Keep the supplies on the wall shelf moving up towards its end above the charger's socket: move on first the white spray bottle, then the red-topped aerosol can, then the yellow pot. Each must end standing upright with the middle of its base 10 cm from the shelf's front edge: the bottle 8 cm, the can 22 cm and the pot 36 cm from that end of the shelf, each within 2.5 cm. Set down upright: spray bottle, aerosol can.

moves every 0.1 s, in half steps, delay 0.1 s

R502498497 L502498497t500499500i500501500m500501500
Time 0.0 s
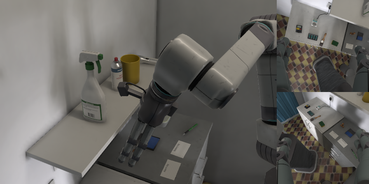C533 R643627531428560464456500590126t500425646i512574647m488574647e748660530 L495612376465590527524481595126t500575645i512426647m488426647e583574427

L499496509t500494500i500506500m500506500
L495494525t500488500i500512500m500512500
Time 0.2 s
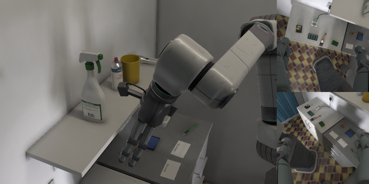C533 R643627531428560464456500590126t500425646i512574647m488574647e748660530 L495612377465590527524481595126t500573646i512428647m488428647e583574427

R503498499 L486490547499502502500t500489500i500511500m500511500
L477486570497504501500t500491500i500511500m500511500
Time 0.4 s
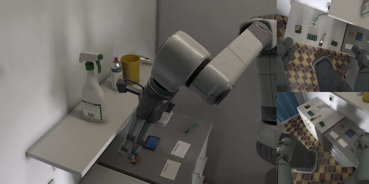C533 R643627531428560464456500590126t500425646i512574647m488574647e748660530 L493611382464590527525481595110t500564646i512437647m488437647e583574430

L474484587497504501500t500493500i500511500m500511500
L473484593496504502500t500495500i500511500m500511500
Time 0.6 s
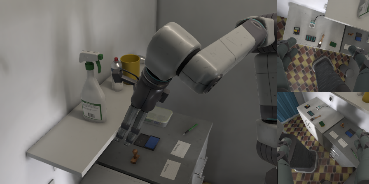C533 R643627531428560464456500590126t500425646i512574647m488574647e748660530 L491610389465590526526482595102t500561646i512442647m488442647e583575432

L472482595495506501500t500495500i500511500m500511500
L472482590495506501500t500493500i500511500m500511500
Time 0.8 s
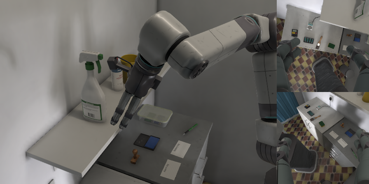C533 R643627532428560464456501590126t500425646i512574647m488574647e748660530 L486608402465590525528485595089t500557646i512450647m488450647e584578440

L471484592496506502500t500492500i500511500m500511500
L471484592496506502500t500491500i500504500m500504500
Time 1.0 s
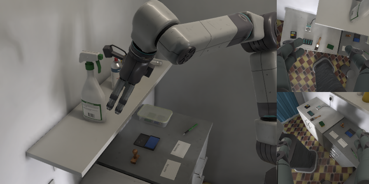C533 R643627532428560464456501590126t500425646i512574647m488574647e748660530 L483607413465591524531487594078t500552646i512457647m488457647e584580444

L471482592496506502500t500491500i500505500m500505500
L472482595496506502500t500491500
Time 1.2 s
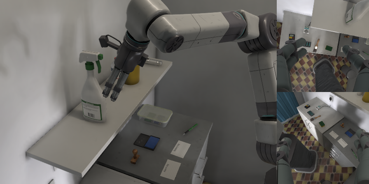C533 R643627531428560464456500590126t500425646i512574647m488574647e749660529 L480605423465591523533489594070t500546646i512459647m488459647e583582447

L471484597495506501500t500503500i500501500m500501500
L469484596495508501500t500494499i500509499m500509499
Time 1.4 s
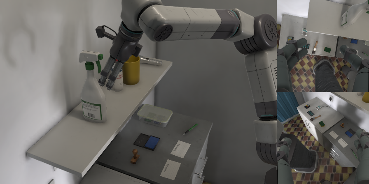C533 R643627531428560464456500590126t500425646i512574647m488574647e749660529 L476603434465591521535492593066t500543646i512461647m488461647e582584450

L471482592496508502500t500498500i500501500m500501500
L471482592496506502500t500496500
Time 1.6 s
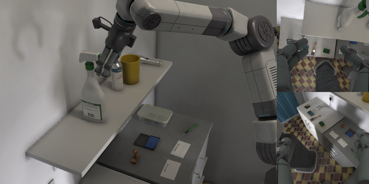C533 R643627532428560464456501590126t500425646i512574647m488574647e749660529 L473602445465591520538494592059t500541646i512465647m488465647e579586452

L471482592496506502500t500498500
L471484592496506502500i500499500m500499500
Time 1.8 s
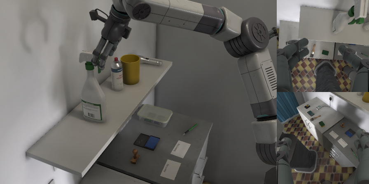C533 R643627532428560464456500590126t500425646i512574647m488574647e749660529 L470600455465592519540496592061t500540646i512463647m488463647e576588454

L470484594496506502500
L470486594497506501500
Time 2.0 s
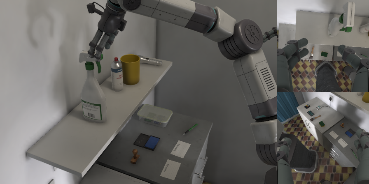C533 R643627531428560464456500590126t500425646i512574647m488574647e749660529 L466599466465592518542498591060t500540646i512462647m488462647e571590454

L468494590497504501500
L465506582497504501500
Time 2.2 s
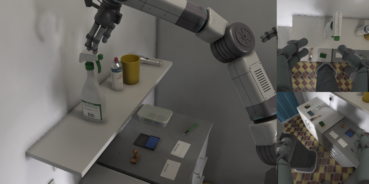C533 R643627532428560464456500590126t500425646i512574647m488574647e749660529 L462598476465592517543499590060t500540646i512462647m488462647e565593453

L473516561
L481522535501502503500
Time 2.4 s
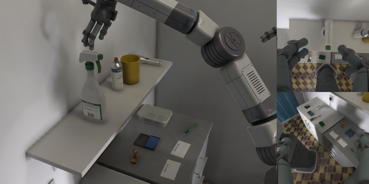C533 R643627532428560464456501590126t500425646i512574647m488574647e749660529 L459600483466593517544500590060t500540646i512462647m488462647e559596451

L492516514
hold
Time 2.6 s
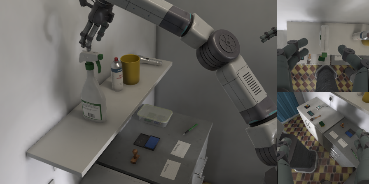C533 R642627531428560464456501590126t500425646i512574647m488574647e749660529 L457603486465592517545500590060t500540646i512462647m488462647e558597452

hold
hold
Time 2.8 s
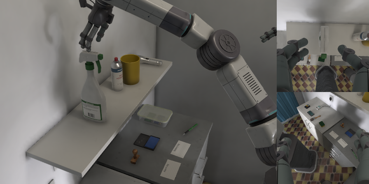C533 R643627531428560464456500590126t500425646i512574647m488574647e749660529 L457603486465592517545500590060t500540646i512462647m488462647e559597453

hold
L501498498
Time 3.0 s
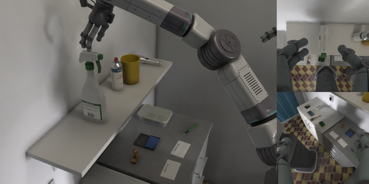C533 R643627531428560464456500590126t500425646i512574647m488574647e749660529 L458603485465592517545500590060t500540646i512462647m488462647e559597453

L501500498t500497500i500504500m500504500
L497510501t500495500i500505500m500505500
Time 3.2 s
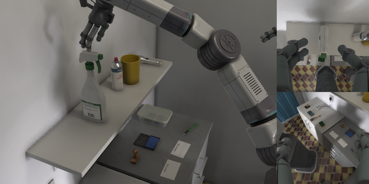C533 R643627532428560464456501590126t500425646i512574647m488574647e749660529 L457603486465592517545500589059t500539646i512463647m488463647e558597453

L493522503t500495500i500505500m500505500
L490538506500498500500t500495500i500505500m500505500
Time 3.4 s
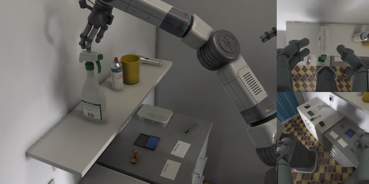C533 R643627531428560464456500590126t500425646i512574647m488574647e749660529 L456606486465592517545500589052t500535646i512466647m488466647e558598454

L485546505t500498500i500501500m500501500
L485542505t500492498i500507499m500507499
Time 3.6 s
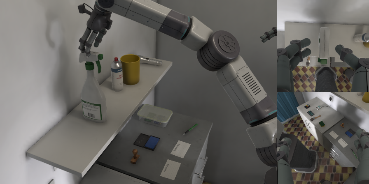C533 R643627531428560464456500590126t500425646i512574647m488574647e749660529 L454611487465592517544500590048t500533646i512468647m488468647e559600456

L488534505t500497500i500502500m500502500
L493526503t500493499i500506499m500506499
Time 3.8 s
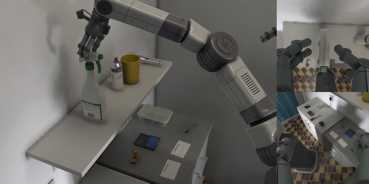C533 R643627532428560464456501590126t500425646i512574647m488574647e749660529 L452615488465592517544500590041t500529645i512471646m488471646e559601458

L497516501t500501500i500499500m500499500
Lt500502500i500499500m500499500
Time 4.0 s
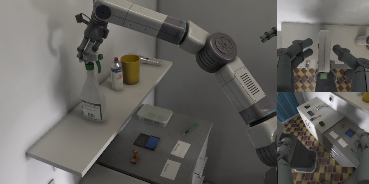C533 R643627531428560464456501590126t500425646i512574647m488574647e749660529 L452618488465592517544500590038t500528645i512473646m488473646e559602459

L504498498
hold
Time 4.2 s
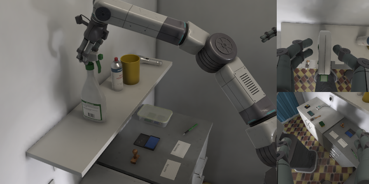C533 R643627531428560464456500590126t500425646i512574647m488574647e749660529 L452618488465592517544500590042t500530645i512471646m488471646e559602459

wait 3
L505494496
hold
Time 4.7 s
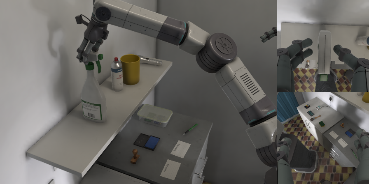C533 R643627532428560464456501590126t500425646i512574647m488574647e749660529 L452618489465592517544500590042t500530645i512471646m488471646e559602459

L505494496
hold
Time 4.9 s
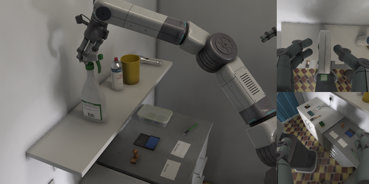C533 R643627532428560464456501590126t500425646i512574647m488574647e749660529 L452618488465592517544500590042t500530645i512471646m488471646e559602459

hold
Lt500499500i500502500m500502500
Lt500496500i500505500m500505500
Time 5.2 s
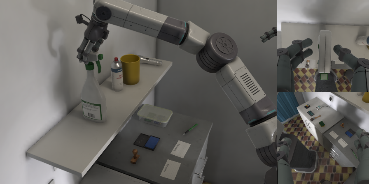C533 R643627531428560464456500590126t500425646i512574647m488574647e749660529 L452617488465592517544500590042t500530645i512471646m488471646e559602459

hold
Lt500496500i500505500m500505500
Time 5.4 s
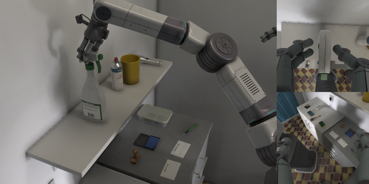C533 R643627531428560464456501590126t500425646i512574647m488574647e749660529 L452617488465592517544500590035t500527645i512475646m488475646e559602459

Lt500496500i500505500m500505500
Lt500496500i500505500m500505500
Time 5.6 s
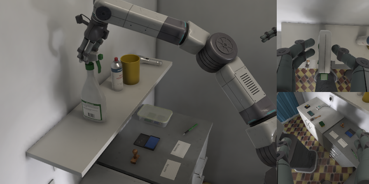C533 R643627531428560464456501590126t500425646i512574647m488574647e749660529 L452617488465592517544500590031t500525645i512478646m488478646e559602459

Lt500496500i500505500m500505500
Lt500496500i500505500m500505500
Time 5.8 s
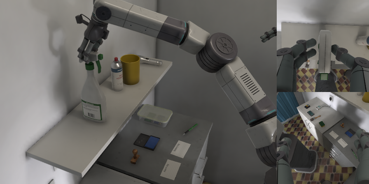C533 R643627531428560464456500590126t500425646i512574647m488574647e749660529 L452617488465592517544500590025t500523645i512480646m488481646e559602459

Lt500496500i500505500m500505500
Lt500496500i500505500m500505500
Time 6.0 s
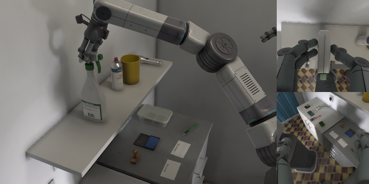C533 R643627531428560464456501590126t500425646i512574647m488574647e749660529 L452617488465592517544500590020t500521645i512483647m488483646e559602459

Lt500501500i500505500m500505500
Lt500496499i500503499m500503499
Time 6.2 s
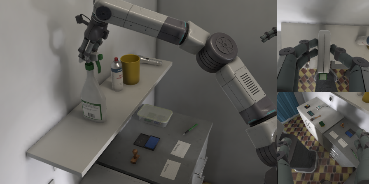C533 R643627531428560464456501590126t500425646i512574647m488574647e749660529 L452617488465592517544500590019t500521646i512485647m488485647e559602459

Lt500484494i500510496m500510496
Lt500473488i500516492m500516492
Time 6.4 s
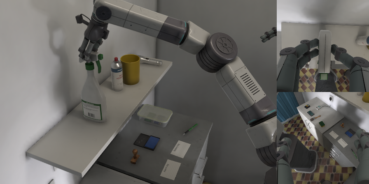C533 R643627531428560464456500590126t500425646i512574647m488574647e749660529 L452617488465592517544500590017t500520645i512486647m488486646e559602459

L504496498t500472486i500520491m500519491
L505484496t500472486i500521490m500521490
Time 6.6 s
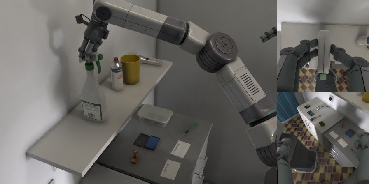C533 R643627532428560464456501590126t500425646i512574647m488574647e749660529 L452617488465592517544500590016t500519645i512486646m488486646e559602459

L504468493
L505460491
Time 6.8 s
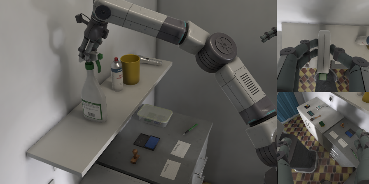C533 R643627532428560464456501590126t500425646i512574647m488574647e749660529 L452615488465592517544500590016t500519645i512486646m488486646e558602457

L506458490
L509472493
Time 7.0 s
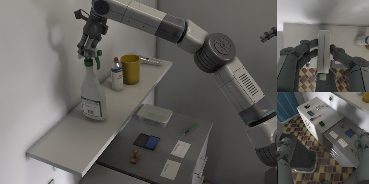C533 R643627531428560464456501590126t500425646i512574647m488574647e749660529 L452611487465592517544500590016t500519645i512486646m488486646e556601455

L507486497
hold
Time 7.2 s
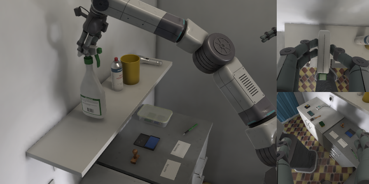C533 R643627531428560464456500590126t500425646i512574647m488574647e749660529 L452610487465592517544500590016t500519645i512486646m488486646e556600454

hold
hold
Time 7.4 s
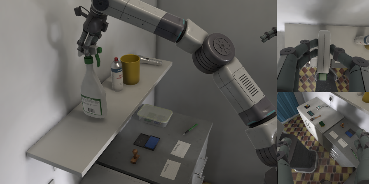C533 R643627532428560464456501590126t500425646i512574647m488574647e749660529 L452610487465592517544500590016t500519645i512486646m488486646e555600454

hold
L508492495
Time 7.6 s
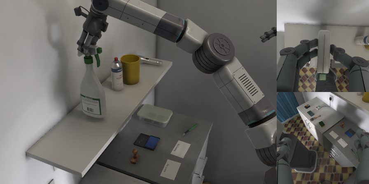C533 R643627532428560464456501590126t500425646i512574647m488574647e749660529 L452611487465592517544500590016t500519645i512486646m488486646e555600454

hold
hold
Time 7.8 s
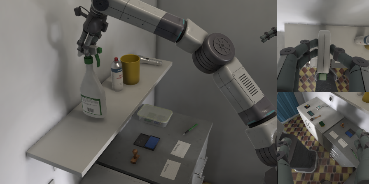C533 R643627531428560464456501590126t500425646i512574647m488574647e749660529 L452610487465592517544500590016t500519645i512486646m488486646e556600454

hold
L507494497
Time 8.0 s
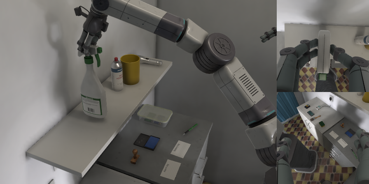C533 R643627531428560464456500590126t500425646i512574647m488574647e749660529 L452610487465592517544500590016t500519645i512486646m488486646e556600454

hold
L503492490
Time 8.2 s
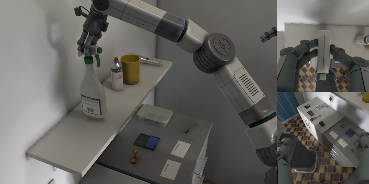C533 R643627532428560464456501590126t500425646i512574647m488574647e749660529 L452610487465592517544500590016t500519645i512486646m488486646e556600454

L499492478
L493490461
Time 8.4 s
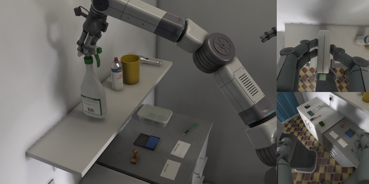C533 R643627532428560464456501590126t500425646i512574647m488574647e749660529 L451610485465592517544500590016t500518645i512486646m488486646e556600453

L487490443
L479490425
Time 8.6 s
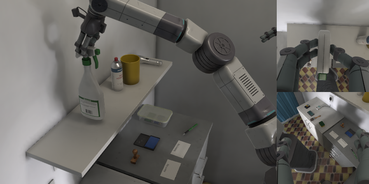C533 R643627532428560464456501590126t500425646i512574647m488574647e749660529 L450610480465592517544500590016t500518645i512486646m488486646e555599452

L474490415
L474490410
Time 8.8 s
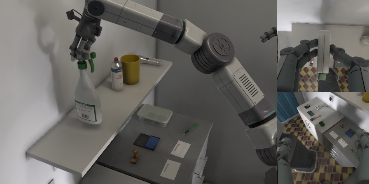C533 R643627531428560464456501590126t500425646i512574647m488574647e749660529 L446609471465592517544500590016t500519645i512486646m488486646e552598448

L474492410
L472492409
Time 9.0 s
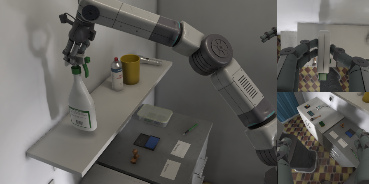C533 R643627531428560464456500590126t500425646i512574647m488574647e749660529 L442609461465592517544500590016t500518645i512486646m488486646e550597444

L475496417
L479502425
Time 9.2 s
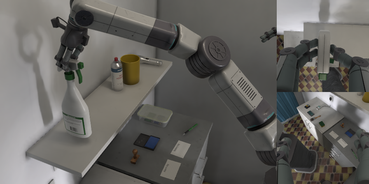C533 R643627531428560464456500590126t500425646i512574647m488574647e749660529 L439609452465592517544500590016t500519645i512486646m488486646e547597439

L485508442
L491518460
